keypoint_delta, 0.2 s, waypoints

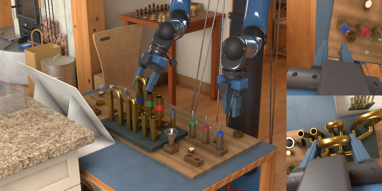R -21 625 1667, -43 83 -37, -65 0 76, 66. L 278 654 1474, 0 100 0, -66 0 75, 28. Base. Camera 829, -1 37 93, 100 3 0

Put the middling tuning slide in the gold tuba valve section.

R522501443494500507507500492 L500500500 B500500500
